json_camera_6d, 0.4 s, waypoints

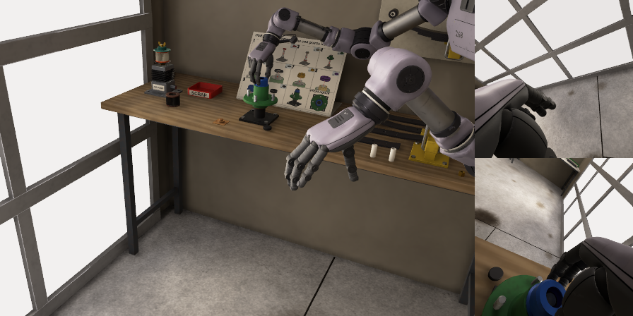R 91 -293 1702, -4 90 42, -65 30 -70, 43, tips 13 17 124, 23 75 125, 5 74 125, -12 43 55, -28 40 51. L 155 33 826, -4 90 44, 99 -1 12, 96, tips 15 12 123, 26 -105 124, 5 -106 125, -16 -106 122, -40 -102 103. Base. Camera 644, 4 -90 -44
{"right": {"position": [0.091, -0.293, 1.702], "rotation": [0.756, 0.306, -0.579, -0.653, 0.297, -0.696], "gripper": 0.043, "thumb": [0.013, 0.017, 0.124], "index": [0.023, 0.075, 0.125], "middle": [0.005, 0.074, 0.125], "ring": [-0.012, 0.043, 0.055], "little": [-0.028, 0.040, 0.051]}, "left": {"position": [0.155, 0.033, 0.826], "rotation": [-0.115, -0.444, 0.888, 0.993, -0.015, 0.121], "gripper": 0.096, "thumb": [0.015, 0.012, 0.123], "index": [0.026, -0.105, 0.124], "middle": [0.005, -0.106, 0.125], "ring": [-0.016, -0.106, 0.122], "little": [-0.040, -0.102, 0.103]}, "base": [0.000, 0.000, 0.000]}

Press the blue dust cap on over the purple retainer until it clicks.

{"right": {"position": [0.097, -0.314, 1.677], "rotation": [0.757, 0.304, -0.578, -0.653, 0.302, -0.695], "gripper": 0.017, "thumb": [0.016, 0.039, 0.120], "index": [0.022, 0.066, 0.123], "middle": [0.005, 0.066, 0.123], "ring": [-0.012, 0.040, 0.063], "little": [-0.027, 0.038, 0.057]}, "left": {"position": [0.155, 0.033, 0.826], "rotation": [-0.115, -0.445, 0.888, 0.993, -0.015, 0.120], "gripper": 0.096, "thumb": [0.015, 0.012, 0.123], "index": [0.026, -0.105, 0.124], "middle": [0.005, -0.106, 0.125], "ring": [-0.016, -0.106, 0.122], "little": [-0.040, -0.102, 0.103]}, "base": [0.000, 0.000, 0.000]}
